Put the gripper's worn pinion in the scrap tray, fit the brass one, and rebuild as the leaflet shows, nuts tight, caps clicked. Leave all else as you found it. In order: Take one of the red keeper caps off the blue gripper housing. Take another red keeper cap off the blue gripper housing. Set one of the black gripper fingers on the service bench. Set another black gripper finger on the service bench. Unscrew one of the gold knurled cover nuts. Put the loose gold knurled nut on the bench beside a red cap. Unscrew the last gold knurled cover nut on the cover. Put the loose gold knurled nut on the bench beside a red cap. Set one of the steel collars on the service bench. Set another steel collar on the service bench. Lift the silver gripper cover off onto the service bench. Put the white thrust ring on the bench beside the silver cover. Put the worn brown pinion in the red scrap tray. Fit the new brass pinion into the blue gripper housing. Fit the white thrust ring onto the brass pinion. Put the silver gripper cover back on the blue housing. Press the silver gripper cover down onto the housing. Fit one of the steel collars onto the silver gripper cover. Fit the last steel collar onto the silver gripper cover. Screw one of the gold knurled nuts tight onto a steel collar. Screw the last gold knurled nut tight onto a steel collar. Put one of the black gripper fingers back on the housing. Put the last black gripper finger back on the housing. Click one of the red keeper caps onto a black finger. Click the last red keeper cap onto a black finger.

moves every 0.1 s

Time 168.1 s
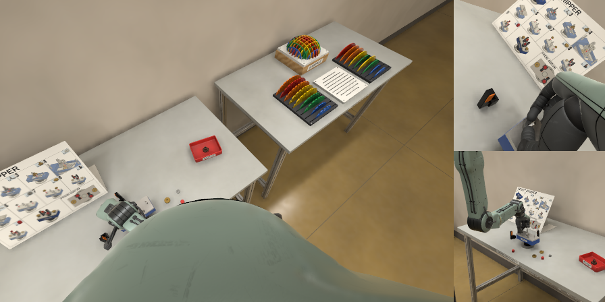C558 R388724304498600502410498543003t522538629i524569631m508553581r487550572e490662247

R500501500t500502499i500498499
Rt500499500i500501500m500500501r500499500
R500500500m500500501r500499501
hold
R500498500t500498500i500502500
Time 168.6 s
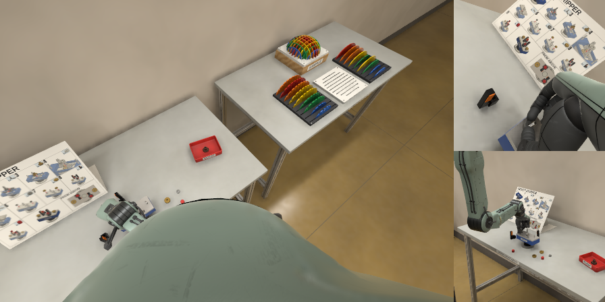C558 R388724304498600502410498543004t522538629i524569631m508553581r487549572e490662247

R500493500t500496500i499507500m500500503r500500503
R500487500t500494500i499509499m500500505r500499505
R500477500t500496500m500500506r500499506
R503468502t500499500m500500505
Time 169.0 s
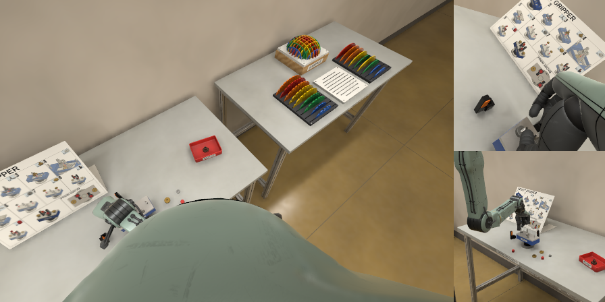C558 R388716304498600502410497543014t522532629i523578630m508553586r487548577e490662247

R515471512t500501500r500500503
R529480524m499500502
R537490530t500501500
R540497533
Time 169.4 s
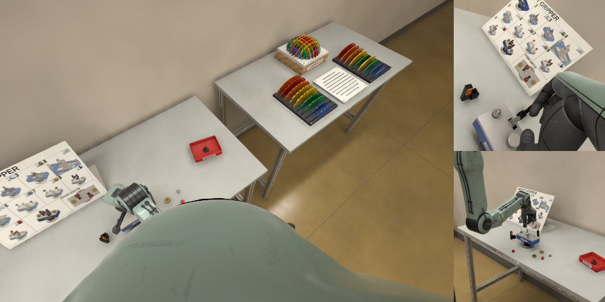C558 R401709315498600502410497543013t522534629i523579630m508553589r487548579e493662246

R541500534499500499500m500500501
R541500533
R540500533
R541501533
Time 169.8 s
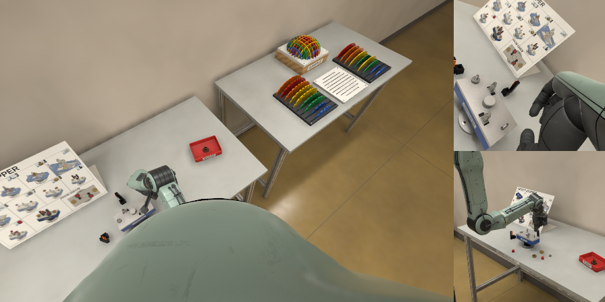C558 R419709330498600501410498543013t522534629i523579630m508553590r487548579e495662247

R541501533
R540502533499500498500
R537511531
R533523528
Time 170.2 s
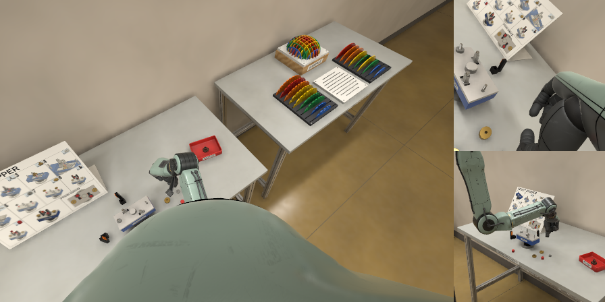C558 R436712344499600500410499543013t522534629i523579630m508553590r487548579e494661253

R524535520
R515542512
R507538505
R502528501
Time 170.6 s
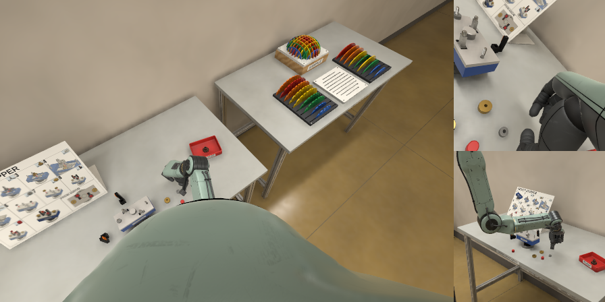C558 R442729348499600500410500543013t522534629i523579630m508553590r487548579e494661258

R500515499
hold
hold
R500500500
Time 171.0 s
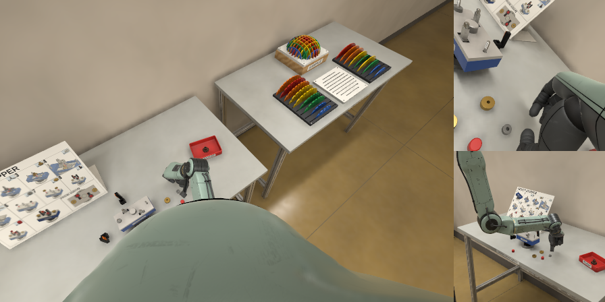C558 R442731348500600500410500543013t522534629i523579630m508553590r487548579e494661258

R499502499
R497508495
R495515491
R495522490
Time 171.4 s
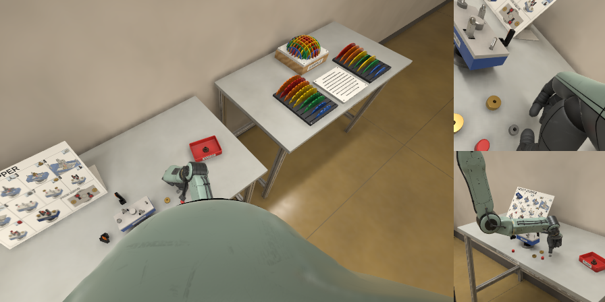C558 R440736346500600500410500543013t522534629i523579630m508553590r487548579e494661257

R496524492
R498520496
R500513500
hold
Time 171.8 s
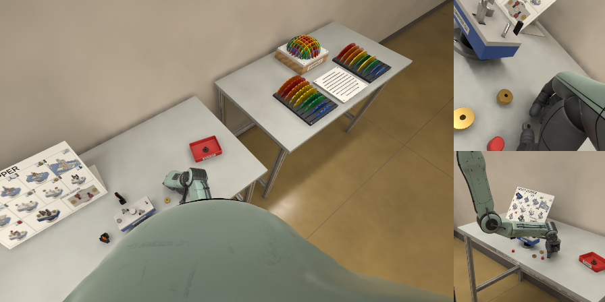C558 R440744344500600500410500543013t522534629i523579630m508553590r487548579e493661257

R501501500
hold
hold
Rt500501500i500498500
Rt500505500i500495500
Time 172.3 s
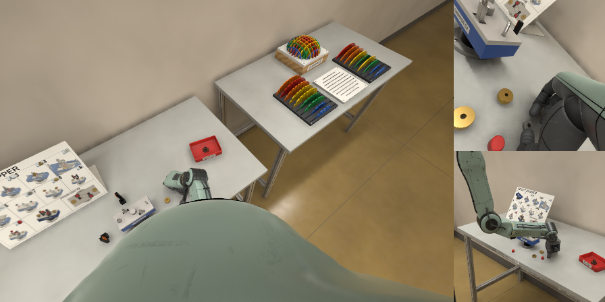C558 R440744344500600500410500543012t522534629i523579630m508553590r487548579e493661257

hold
Ri500495500
Ri500495500
Rt500501500i500495500
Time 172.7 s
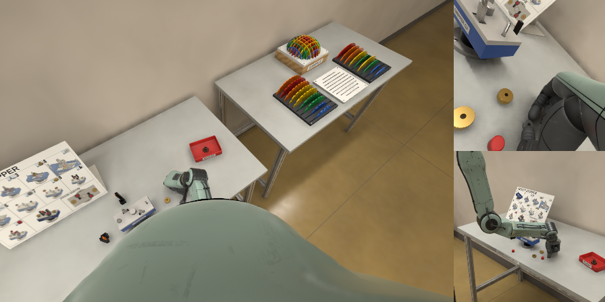C558 R440744344500600500410500543005t522539629i524573631m508553590r487548579e493661257

Rt500501500i500495500
Rt500502500i500495500
Rt500501500i500499500
Rt501502498i501498498m500500499r500500499
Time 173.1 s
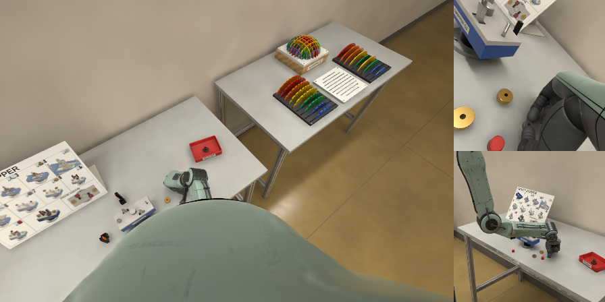C558 R440744344500600500410500543003t522539630i524569632m508553590r487548579e493661257

Rt501503498i501497498m500500496r500500497
Rt501504498i501496498r500500496
R499499500m500500496
R499493500m500500496r500500497
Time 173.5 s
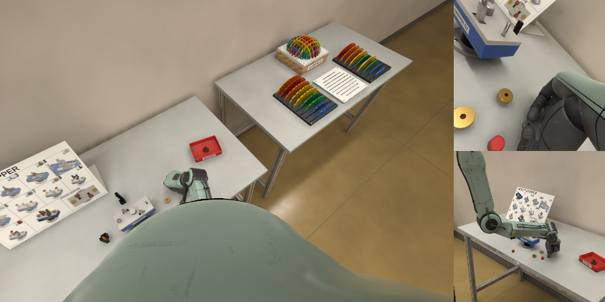C558 R439744344500600500410500543003t522539629i525569631m508553586r487548576e493661257

R500484500m500500496r500500497
R500473499
R499464499m500500497r500501498
R496457498
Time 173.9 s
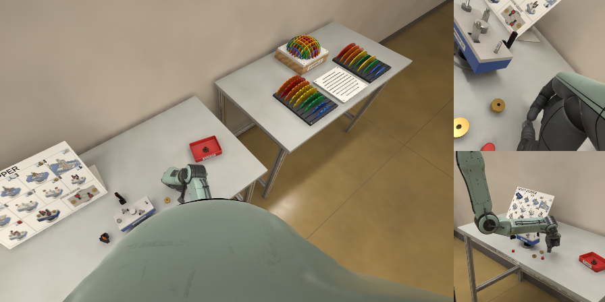C558 R439732344500600501410499543003t522539629i525569631m508553581r487549573e494661254

R494455495
R488456491
R481460487
R472472480
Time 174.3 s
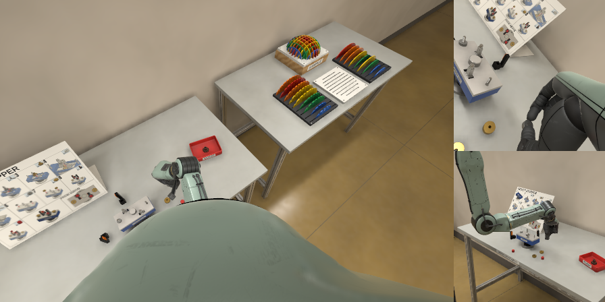C558 R435715341500600501410499543003t522539629i525569631m508553580r487549572e495662251

R466484474499501500500
R463494472
R463501473r500501499
R469510477
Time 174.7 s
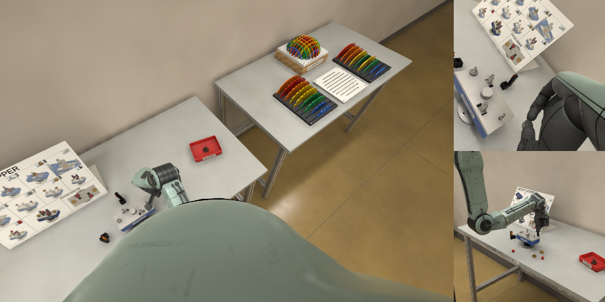C558 R419709328500600500410500544003t522539629i525569631m508553580r487550572e495662248

R477517482
R488518490
R497515497
R500508500
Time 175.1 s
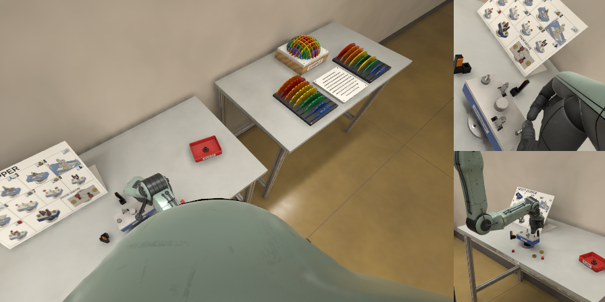C558 R412716323500600500410500544003t522539629i525569631m508553580r487550571e495662247

hold
hold
hold
R501502500499500501500
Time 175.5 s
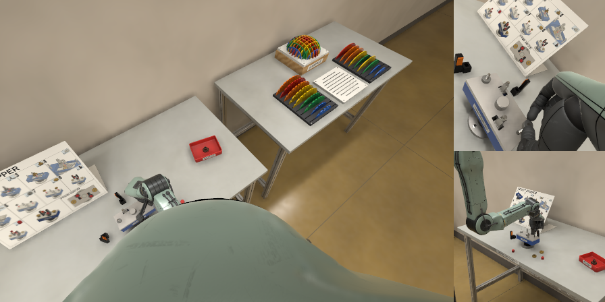C558 R412717323499600500410500544003t522539629i525569631m508553580r487550571e495662247

R501503501498500501500
R501504501
R500504500
R500505500
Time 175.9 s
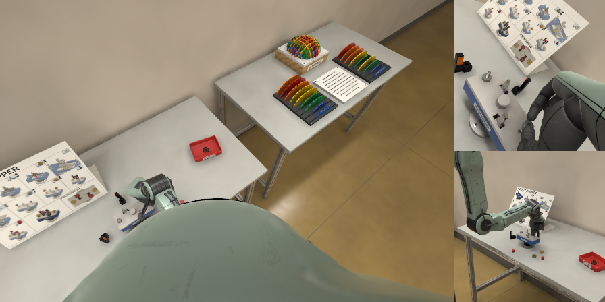C558 R412719323499600498410500544003t522539629i525569631m508553580r487550571e494662247

R500505500
R500505500
R500505500
R500505500
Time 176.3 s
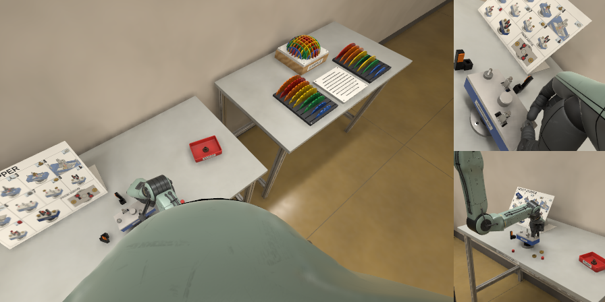C558 R412721323499600498410500544003t522539629i525569631m508553580r487550571e494662247

R500505500
R500505500
R500505500
R500505500
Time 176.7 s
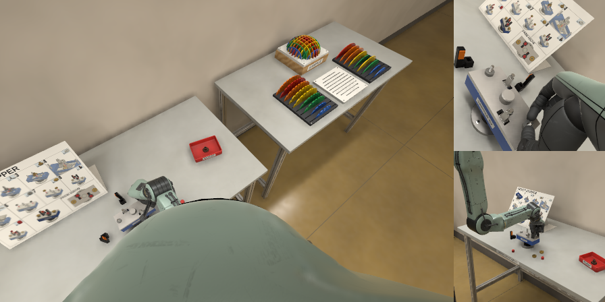C558 R412724323499600498410500544003t522539629i525569631m508553580r487550571e494662247

R500504500
R500503500
hold
hold
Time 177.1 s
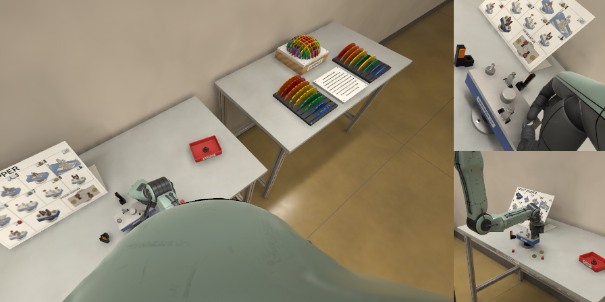C558 R412725323499600498410500544003t522539629i525569631m508553580r487550571e494662247

Rt500503499i500497499
R500500500500499500500t500501500i500499500
Rt500499500i500501500
hold
Rt500498500i500502500
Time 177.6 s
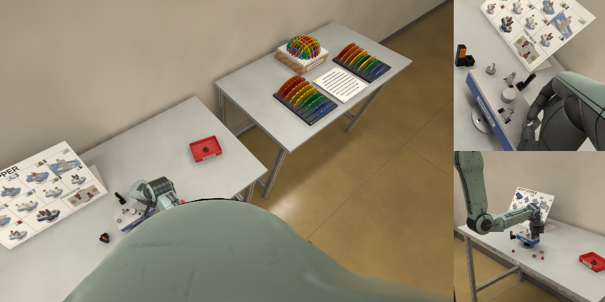C558 R412725323499600498410500543004t522538629i525570631m508553580r487550571e494662247

R500498500t500498500i499504500m500500502r500499502
R500494500t500495500i499507500m500500505r500499505
R500490500500501500500t500495500i499507500m500500507r500499506
R500483500t500497500m500500506r500499505
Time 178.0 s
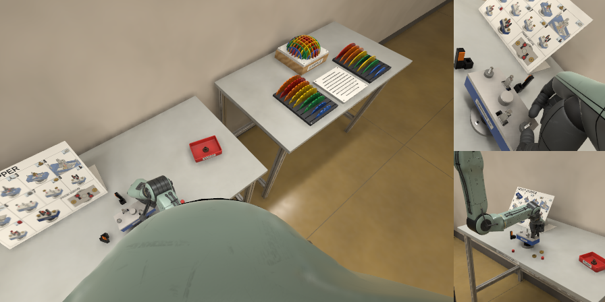C558 R412721323499600498410500544012t522533629i524577631m508552586r487549577e494662247

R500477500m500500504r500499504
R500473500t500501500m500500503
R500473500
R500483500
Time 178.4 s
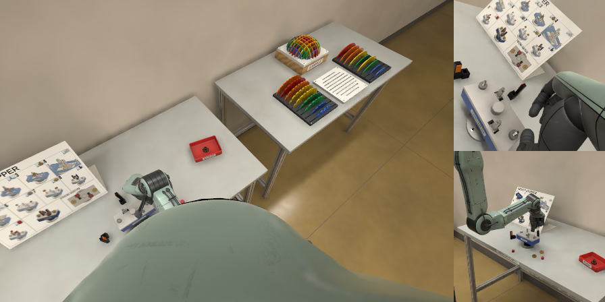C558 R412710323499600499410499544012t522534629i523578631m508552589r487548580e494662247

hold
hold
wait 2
Rt500499501i499502502
Rt501492510i498511512
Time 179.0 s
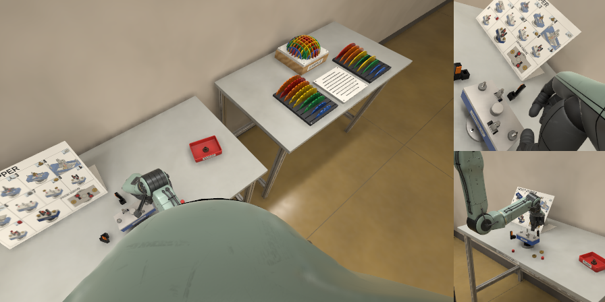C558 R412710323499600498410500544013t522534629i523579631m508552589r487548580e494662247

Rt501477519i496528519
Rt499466518i497537515
Rt500463509i499532505
Rt497475500i500519498
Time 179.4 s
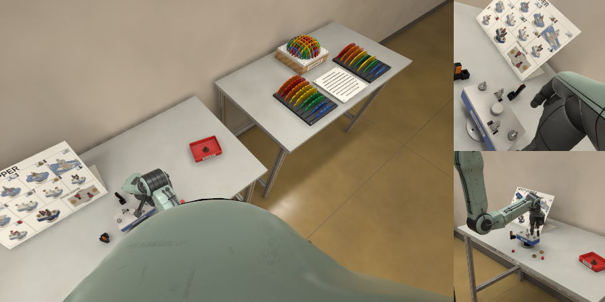C558 R412710323499600498410500544066t522500650i519618650m508552590r487548580e494662247

Rt498487498
hold
hold
R511494500t499508501i500496501
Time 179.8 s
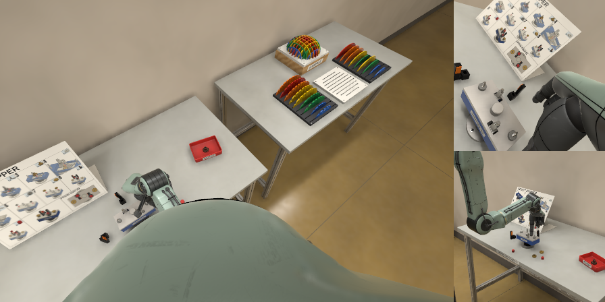C558 R412710323499600498410500544083t520487648i519625648m508552590r487548580e494662247

R523489500t499512501i500493502
R536491500t500513501i500490502
R545498499t500512500i500490501
R546510499500499499500t500511500i500489500
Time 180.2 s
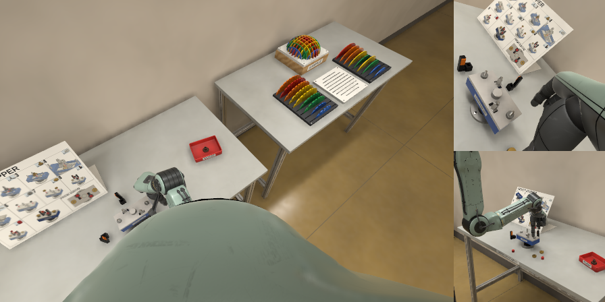C558 R427706323498600499410499544063t520502649i519614651m508552590r487548580e499662241

R542521500501499499500t500511500i500491500
R530533500t500511500i500491500
R518540500t500511500i500490500
R509537500501500498500t500510500i500491500
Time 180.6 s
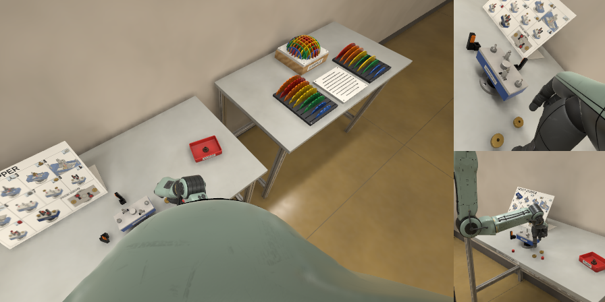C558 R441720324499600499410499543043t519515649i520602651m508552590r487548580e501662235

R504527500t500509500i500491500
R501514499t500508500i500491500
Rt500509500i500490500
Rt500508500i500489500
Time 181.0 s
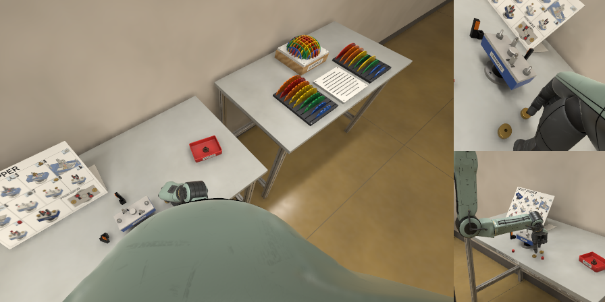C558 R442727323500600500410500543027t519526649i520591651m508552590r487548580e501662234

Rt500503500i500493500
Rt500503500i500493500
Rt500503499i500494499m500500499r500500499
R499502499t500499500i500497500m500501500r500500501
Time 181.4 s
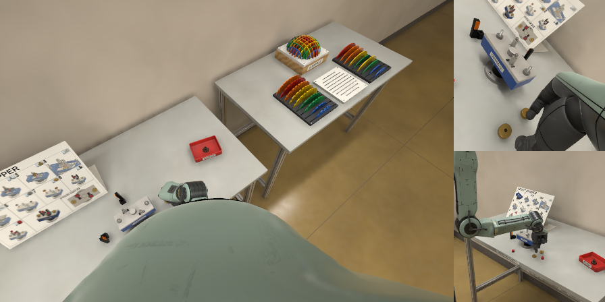C558 R442727323500600500410500543017t519531649i520581650m508552589r487548579e501662234

R498508494t500501500m500500501r500500501
R496516489i500501500m500500501r500500501
R496523489
R498525493
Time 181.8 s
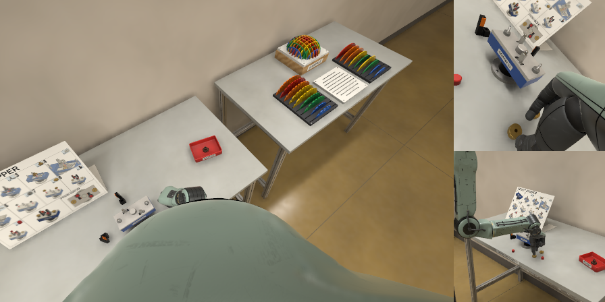C558 R441734320500600500410500543016t519531649i520581650m508552590r487548580e502662233

R499519497
R500511499
R500505500
hold
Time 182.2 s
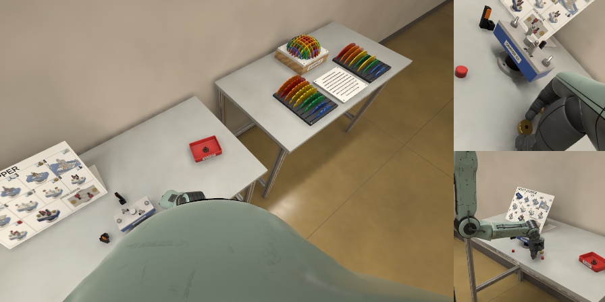C558 R440739319500600500410500543016t519532649i520581650m508552590r487548580e502662233

hold
Rt500501500i500499500
Rt500505500i500496500
Rt500505500i500495500
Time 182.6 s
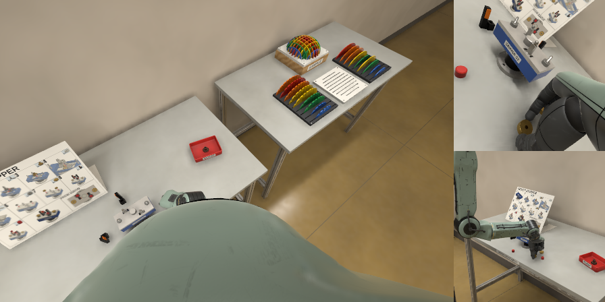C558 R440739319500600500410500543013t520534649i520579650m508552590r487548580e502662233

Rt500505500i501495500
Rt500501500i500497500
Rt500504499i500496499m500500499r500500499
Rt501508498i501492498m500499496r500500496
hold
